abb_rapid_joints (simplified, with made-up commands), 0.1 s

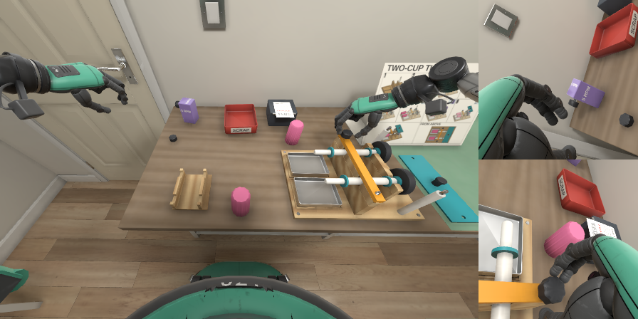R joints 78 72 -73 83 115 -68 -58, 519 -361 139, 0 -1 -100, 47 88 0, 38, tips 15 20 124, 23 73 125, 6 73 125, -10 40 66, -21 39 60. L joints 46 91 -36 113 98 -39 -30, 520 349 242, 41 7 -91, -68 69 -25, 32, tips 15 -23 124, 23 -70 125, 6 -70 125, -10 -40 66, -22 -39 59. Torso joints 267. Base. Head 0 46. Camera 123 0 494, 62 0 -78, 0 -100 0
T_ROB_R: MoveAbsJ [78.3,71.7,-72.8,83.0,114.7,-67.7,-57.7], v10, fine, tool0;
T_ROB_R: g_MoveTo 38.2;
T_ROB_R: Set_thumb [15.3,19.8,124.0];
T_ROB_R: Set_index [23.4,73.1,125.1];
T_ROB_R: Set_middle [6.5,73.0,124.8];
T_ROB_R: Set_ring [-9.8,40.5,65.8];
T_ROB_R: Set_little [-21.4,38.8,59.6];
T_ROB_L: MoveAbsJ [46.4,91.2,-35.8,112.7,97.9,-39.5,-30.1], v10, fine, tool0;
T_ROB_L: g_MoveTo 31.9;
T_ROB_L: Set_thumb [14.9,-23.3,123.8];
T_ROB_L: Set_index [23.4,-70.2,125.2];
T_ROB_L: Set_middle [6.5,-70.3,124.9];
T_ROB_L: Set_ring [-9.7,-39.9,66.1];
T_ROB_L: Set_little [-21.6,-39.3,59.3];
Set_torso [266.5];
Set_base [0.0,0.0,0.0];
Set_head [0.0,45.8];

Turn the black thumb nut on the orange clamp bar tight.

T_ROB_R: MoveAbsJ [80.2,59.8,-70.9,65.8,117.3,-89.0,-86.4], v800, fine, tool0;
T_ROB_R: g_MoveTo 38.0;
T_ROB_R: Set_thumb [15.4,19.7,124.0];
T_ROB_R: Set_index [23.3,73.3,125.1];
T_ROB_R: Set_middle [6.4,73.0,124.7];
T_ROB_R: Set_ring [-9.8,40.5,65.9];
T_ROB_R: Set_little [-21.2,38.8,59.7];
T_ROB_L: MoveAbsJ [46.4,91.3,-35.8,112.7,98.0,-39.4,-30.2], v10, fine, tool0;
T_ROB_L: g_MoveTo 32.0;
T_ROB_L: Set_thumb [15.0,-23.1,123.8];
T_ROB_L: Set_index [23.4,-69.9,125.1];
T_ROB_L: Set_middle [6.6,-69.6,124.9];
T_ROB_L: Set_ring [-9.7,-39.9,66.2];
T_ROB_L: Set_little [-21.4,-39.3,59.0];
